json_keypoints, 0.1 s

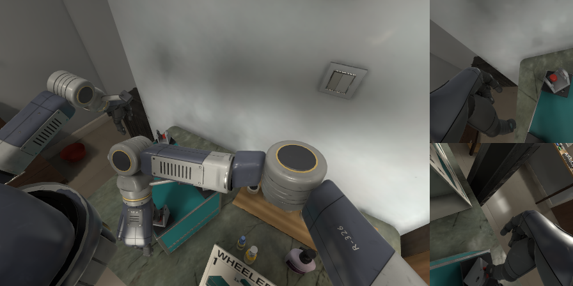R 193 232 225, 11 7 -99, -94 -33 -13, 40, tips 16 8 124, 15 83 125, 6 43 74, -10 40 66, -21 39 59. L 458 496 302, 0 0 -100, -94 -34 0, 36, tips 16 -11 125, 15 -82 125, 6 -43 74, -10 -40 66, -22 -39 59. Base. Camera 104 29 743, 63 24 -73, 36 -93 0
{"right": {"points": [179.6, 223.9, 344.3, 221.2, 242.0, 229.3, 165.3, 222.5, 221.4], "thumb": [15.9, 8.1, 124.1], "index": [15.0, 82.5, 125.5], "middle": [6.4, 43.2, 74.0], "ring": [-9.7, 40.0, 65.8], "little": [-21.4, 39.2, 59.5]}, "left": {"points": [457.6, 495.5, 421.8, 431.4, 486.0, 301.7, 484.4, 505.5, 301.9], "thumb": [15.5, -11.3, 124.7], "index": [15.0, -82.1, 125.1], "middle": [6.4, -43.4, 73.9], "ring": [-10.2, -40.2, 65.7], "little": [-21.8, -39.3, 59.2]}, "base": [0.0, 0.0, 0.000]}

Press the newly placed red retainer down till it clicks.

{"right": {"points": [183.9, 225.5, 325.5, 216.4, 239.8, 208.7, 173.8, 224.9, 203.8], "thumb": [14.6, 12.4, 124.8], "index": [15.0, 83.0, 125.5], "middle": [6.4, 43.1, 73.8], "ring": [-9.7, 40.2, 65.6], "little": [-20.9, 39.0, 59.1]}, "left": {"points": [458.6, 496.7, 421.1, 432.2, 487.1, 301.0, 485.3, 506.6, 301.1], "thumb": [15.4, -11.7, 124.6], "middle": [6.4, -43.5, 73.4], "little": [-21.6, -39.3, 59.3]}}
